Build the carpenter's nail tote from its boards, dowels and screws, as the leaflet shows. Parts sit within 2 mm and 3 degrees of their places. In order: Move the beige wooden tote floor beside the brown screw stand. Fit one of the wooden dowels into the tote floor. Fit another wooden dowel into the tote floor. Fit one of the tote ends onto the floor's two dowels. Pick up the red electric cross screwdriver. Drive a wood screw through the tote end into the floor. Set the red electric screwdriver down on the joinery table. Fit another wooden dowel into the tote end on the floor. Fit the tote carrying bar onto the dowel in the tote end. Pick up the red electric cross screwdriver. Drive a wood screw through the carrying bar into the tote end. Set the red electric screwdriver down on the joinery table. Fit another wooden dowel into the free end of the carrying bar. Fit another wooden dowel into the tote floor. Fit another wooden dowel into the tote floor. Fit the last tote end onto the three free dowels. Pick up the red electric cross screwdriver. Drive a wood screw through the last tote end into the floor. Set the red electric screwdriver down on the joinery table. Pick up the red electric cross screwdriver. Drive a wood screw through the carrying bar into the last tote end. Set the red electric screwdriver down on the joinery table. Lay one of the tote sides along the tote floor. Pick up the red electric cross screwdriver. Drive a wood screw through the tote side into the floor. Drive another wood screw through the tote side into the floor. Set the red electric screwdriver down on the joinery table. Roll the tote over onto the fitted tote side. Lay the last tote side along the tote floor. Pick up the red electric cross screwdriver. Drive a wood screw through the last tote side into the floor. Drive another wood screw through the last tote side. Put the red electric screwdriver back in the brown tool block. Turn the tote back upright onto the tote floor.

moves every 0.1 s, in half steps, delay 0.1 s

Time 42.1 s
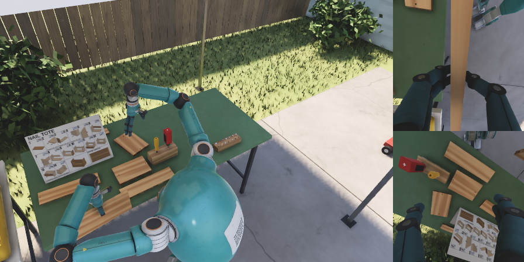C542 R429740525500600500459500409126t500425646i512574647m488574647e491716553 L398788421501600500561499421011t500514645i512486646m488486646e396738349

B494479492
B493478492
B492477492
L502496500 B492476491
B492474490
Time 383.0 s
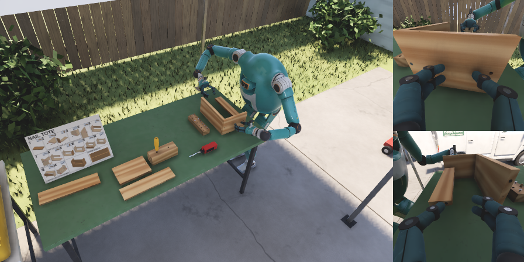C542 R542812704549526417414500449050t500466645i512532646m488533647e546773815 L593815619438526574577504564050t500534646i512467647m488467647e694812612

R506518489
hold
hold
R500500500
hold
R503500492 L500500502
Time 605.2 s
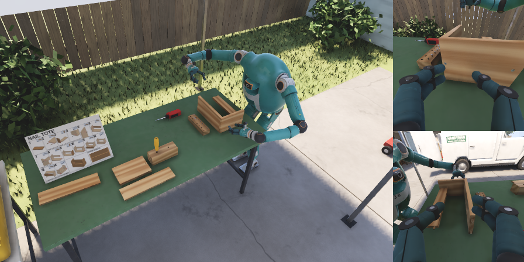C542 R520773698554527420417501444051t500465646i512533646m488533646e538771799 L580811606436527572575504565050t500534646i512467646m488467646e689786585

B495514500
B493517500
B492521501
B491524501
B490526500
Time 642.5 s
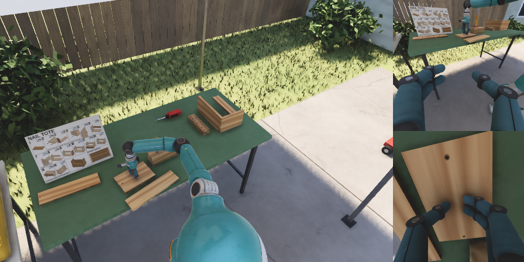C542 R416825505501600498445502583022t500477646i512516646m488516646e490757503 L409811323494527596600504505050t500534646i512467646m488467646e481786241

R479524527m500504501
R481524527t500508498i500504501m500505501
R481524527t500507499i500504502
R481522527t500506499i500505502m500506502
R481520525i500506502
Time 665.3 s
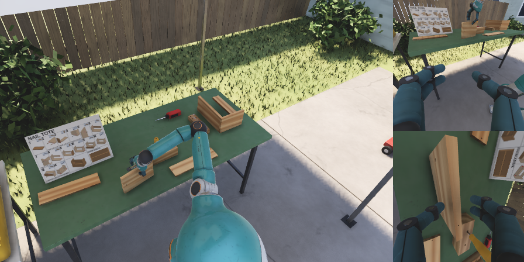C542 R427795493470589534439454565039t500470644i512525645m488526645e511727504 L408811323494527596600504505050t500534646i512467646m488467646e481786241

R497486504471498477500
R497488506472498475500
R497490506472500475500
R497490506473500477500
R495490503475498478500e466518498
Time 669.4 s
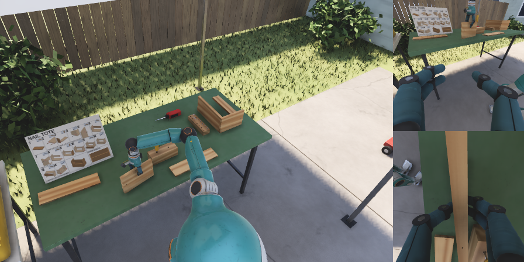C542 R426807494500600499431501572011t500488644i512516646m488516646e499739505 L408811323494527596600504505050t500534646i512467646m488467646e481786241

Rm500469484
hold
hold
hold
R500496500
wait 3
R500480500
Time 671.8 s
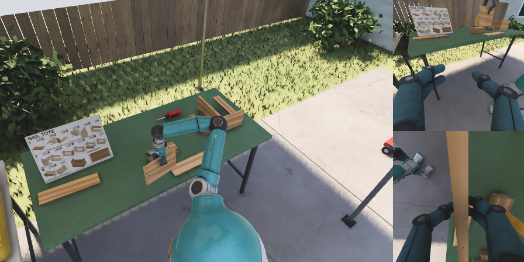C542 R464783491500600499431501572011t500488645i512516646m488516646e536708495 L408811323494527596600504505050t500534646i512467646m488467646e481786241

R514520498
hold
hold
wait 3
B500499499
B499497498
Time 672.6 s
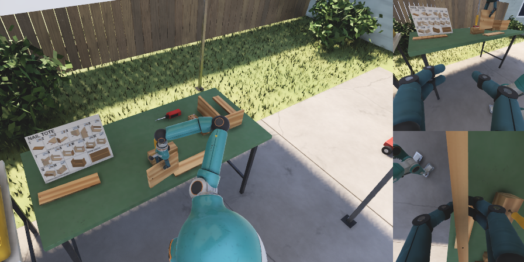C542 R465786490500600499431501572011t500488645i512516646m488516646e537708494 L408811323494527596600504505050t500534646i512467646m488467646e481786241

B499495498
R502500502 B498494498
B498493497
B498492495
B498490494
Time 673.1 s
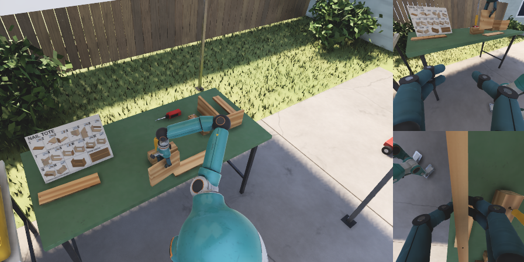C542 R468786494500600499432501573011t500488645i512516646m488516646e540708497 L409811327495527596600504504050t500534646i512467646m488467646e481786245

B497489494
B497487494
B496486493
B496484492
B496483491
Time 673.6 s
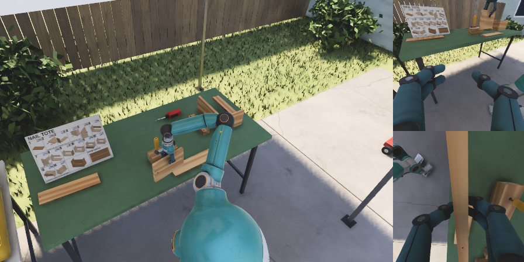C542 R473786502500600499434501575011t500488645i512516646m488516646e546708504 L410811337497527596600504501050t500534646i512467646m488467646e480786253

B495482491
B495481490
B495479490
B494478489
B494477488
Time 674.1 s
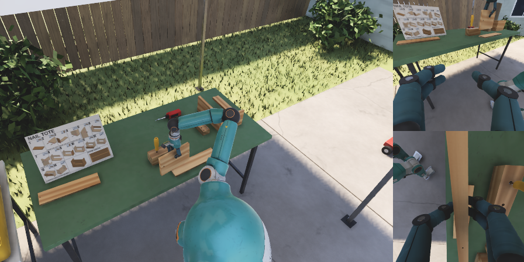C542 R482786514500600499436501577011t500488645i512516646m488516646e555708514 L413811352501527596600504498050t500534646i512467646m488467646e480786266

B494476487
B493474487
B493473487
B493472486
B492471485
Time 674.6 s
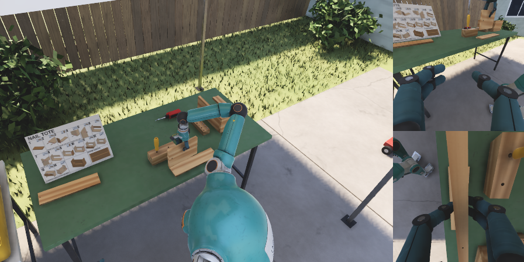C542 R494786530500600499440501580011t500488645i512516646m488516646e567708526 L417811371506527596600504493050t500534646i512467646m488467646e480786282

B492471485
B492470484
B492468484
B491467483
B491466483
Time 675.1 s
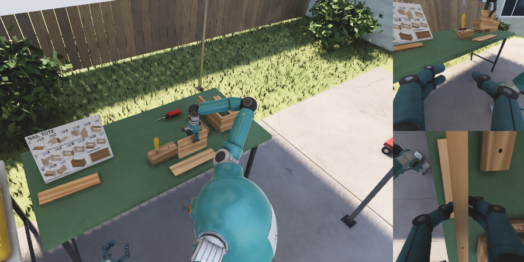C542 R510786548500600499445501584011t500488645i512516646m488516646e583708540 L424811394511527596599504487050t500534646i512467646m488467646e481786302

B491466483
B491465482
Ri500468481m500469483 B490464481
B490463481
B490463481
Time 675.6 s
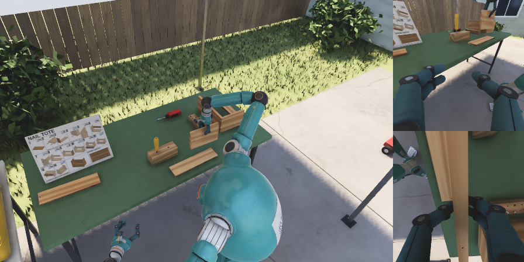C542 R529786567500600499451501587011t500488645i512516646m488516646e602708555 L433811419518527595598504480050t500534646i512467646m488467646e483786324

B490462481
B490462481
B489461480
B489461480
B489460480
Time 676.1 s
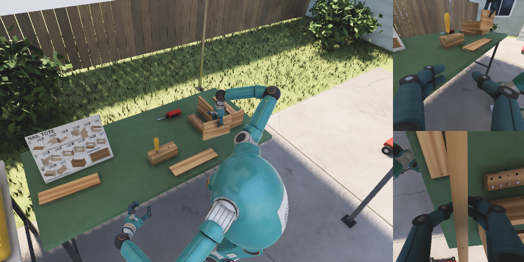C542 R552786587500600499458501591011t500488645i512516646m488516646e623708569 L445811447525527593596504473050t500534646i512467646m488467646e488786348

B489460480
B489460479
B489459479
B489459479
B489459479
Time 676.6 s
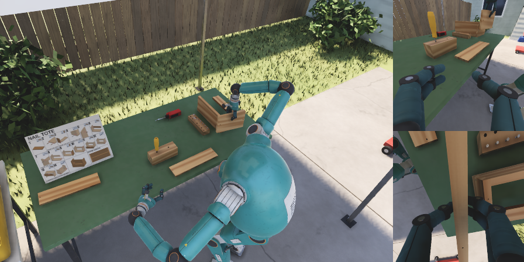C542 R577786606500600499465501594011t500488645i512516646m488516646e647708582 L459811474532527591594504466050t500534646i512467646m488467646e495786372

B489459479
B489459479
B489459479
B489458479
B489458479
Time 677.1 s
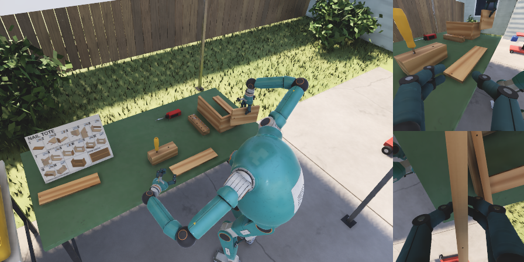C542 R604786623500600499472501596011t500488645i512516646m488516646e672708594 L476811501539527588591504458050t500534646i512467646m488467646e504786397

B489459479
Rt500534478i500468482 B489460479
B489460479
B489460479
B489460480
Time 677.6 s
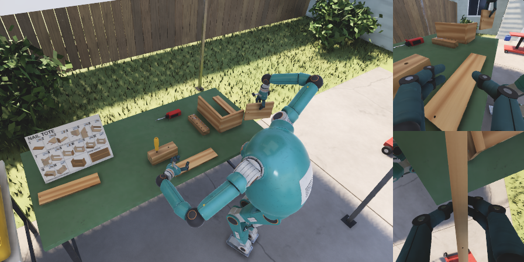C542 R633786638500600499480501598011t500488645i512515646m488516646e698708604 L495811527546527585587504451050t500534646i512467646m488467646e514786420

B489460480
B490460480
B490461480
B490462481
B490463481
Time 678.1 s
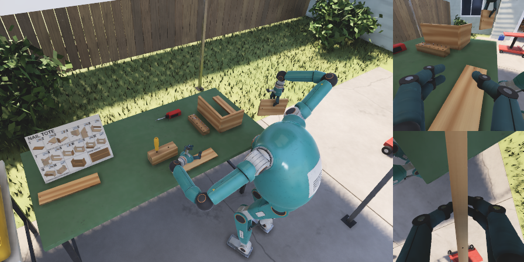C542 R661786651500600499488501599011t500488645i512515646m488516646e723708611 L516811550552527581583504445050t500534646i512467646m488467646e527786442

B490463481
B490464481
B490464482
B491465482
B491466483
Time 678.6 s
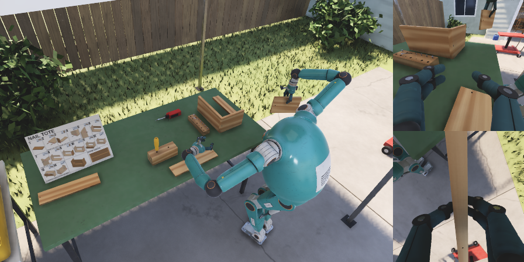C542 R688786660500600499495501600011t500488645i512515646m488516646e747708616 L536811569558527577579504439050t500534646i512467646m488467646e539786461

B491467483
B491468484
B492469484
B492470484
B492470485
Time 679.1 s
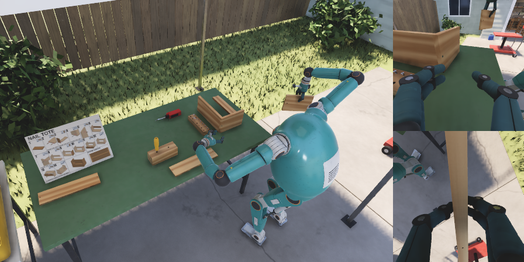C542 R712786666500600499501501600011t500488645i512515646m488516646e768708619 L555811586563527573575504434050t500534646i512467646m488467646e551786477

B493471486
B493473486
B493474486
B493475487
B494476488
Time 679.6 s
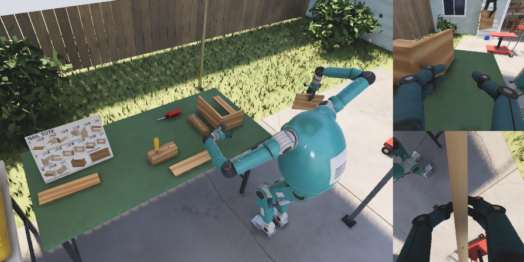C542 R733786671500600499506501600011t500488645i512515646m488516646e786708620 L572811599566527570571504430050t500534646i512467646m488467646e562786490

B494477489
B495479489
B495480490
B495481490
B495482491
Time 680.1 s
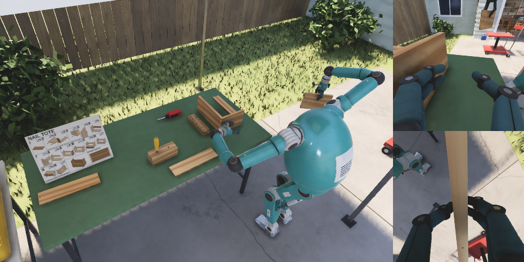C542 R750786674500600499510501599011t500488645i512515646m488516646e800708621 L586811608569527567569504427050t500534646i512467646m488467646e571786500

B496484492
B496485493
B497486493
B497488493
B497489494
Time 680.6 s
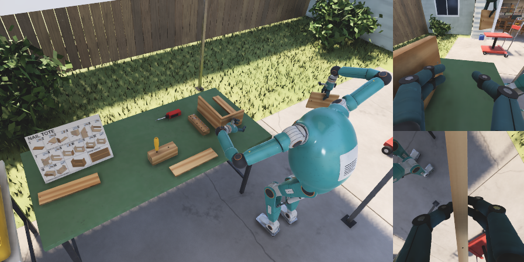C542 R762786675500600499513501599011t500488645i512515646m488516646e810708621 L596811615571527565566504425050t500534646i512467646m488467646e578786507

B497491495
B498492496
B499494497
B499495498
B499496498
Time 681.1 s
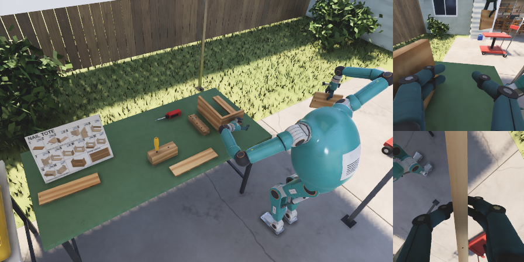C542 R768786676500600499515501599011t500488645i512515646m488516646e815708621 L601811618572527564565504424050t500534646i512467646m488467646e581786510

hold
hold
B500498503
B500496507
B500493511
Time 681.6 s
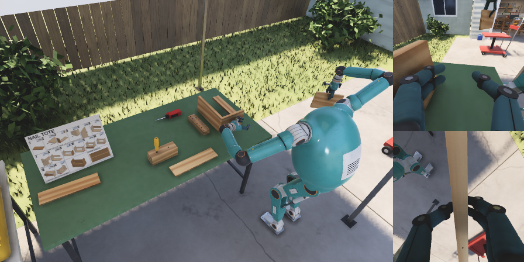C542 R769786676500600499515501599011t500488645i512515646m488516646e816708622 L602811618572527564565504424050t500534646i512467646m488467646e582786510

B500491516
B500488521
B500485525
B500483529
B501481533
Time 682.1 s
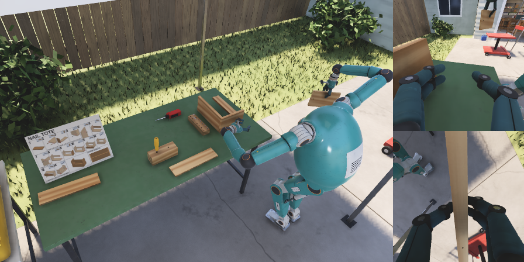C542 R764786684500600499507501600011t500488645i512515646m488516646e815708635 L602811613567527569571504430050t500534646i512467646m488467646e592786503

B501478537
B501476541
B501474545
B501472549
B501470552
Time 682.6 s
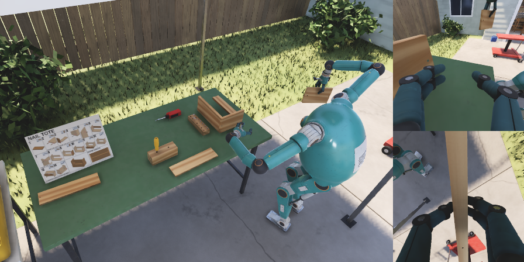C542 R753786698500600499492501600011t500488645i512515646m488516646e810708658 L604811604556527579581504441050t500534646i512467646m488467646e611786493

B502469554
Rt500534479i500467481m500468482 B502467557
B502465559
B502464562
B502463564
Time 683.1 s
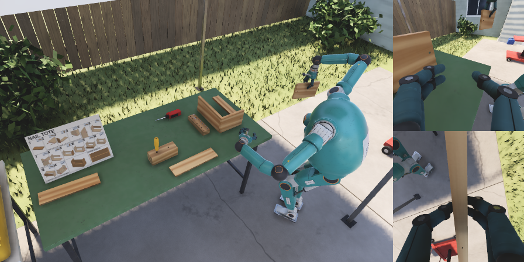C542 R734786715500600499471501596011t500487645i512515646m488516646e798708689 L608811591538527589591504460050t500534646i512467646m488467646e639786484

B502463566
B503462567
B503461568
B502460569
B502460569
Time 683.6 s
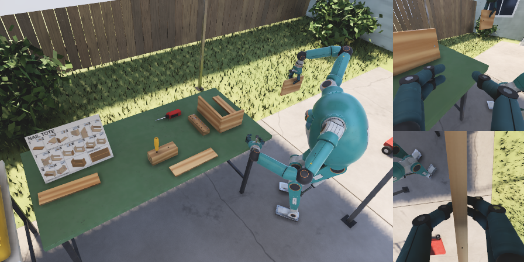C542 R707786729500600499448501585011t500487645i512515646m488516646e776708720 L616811577514527595599504484050t500534646i512467646m488467646e674786481

B502459569
B503460569
B503460569
B503461568
B502461567
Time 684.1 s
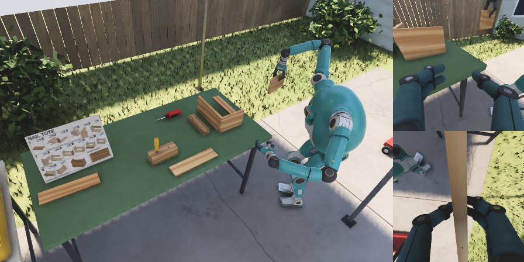C542 R677786736501600499428501569011t500487645i512515646m488516646e746708745 L629811566489527596599504510050t500534646i512467646m488467646e709786488

B502462566
B502463564
B502464562
B502465560
B502467558
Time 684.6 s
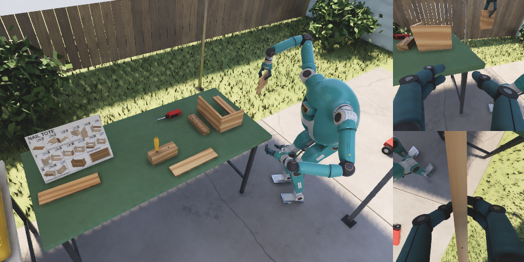C542 R649786735501600499413501550011t500487645i512515646m488516646e713708760 L642811559467527590594504534050t500534646i512467646m488467646e738786502

B502469555
B501470552
B501472548
B501474545
B501476542
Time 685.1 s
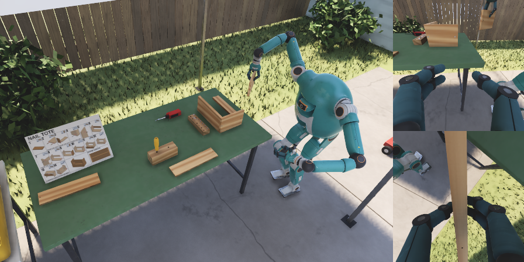C542 R626786730501600499405501531011t500487645i512515646m488516646e685708767 L654811555449527582586504551050t500534646i512467646m488467646e759786518

B501478538
B501481533
B500483529
B500485525
B500488521
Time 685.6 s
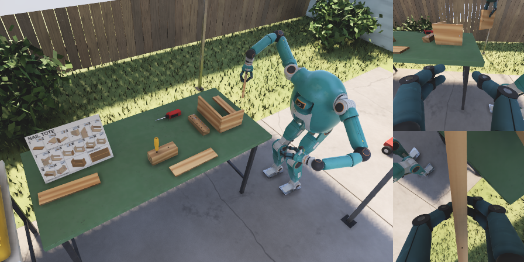C542 R611786723501600500402501519011t500487645i512515646m488516646e667708768 L663811554439527575578504562050t500534646i512467646m488467646e771786530

B500490517
B500493512
B500496508
hold
B501498500
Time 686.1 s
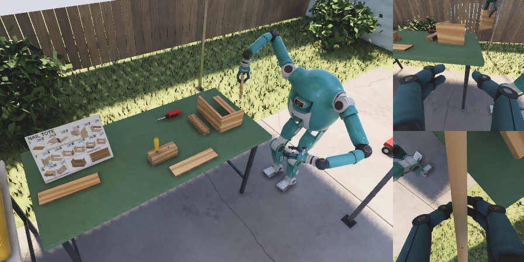C542 R606786720501600500401501514011t500487645i512515646m488516646e660708768 L666811554436527572575504566050t500534646i512467646m488467646e774786535

B502495499
B504491500
B505487501
B506484500
B507481500
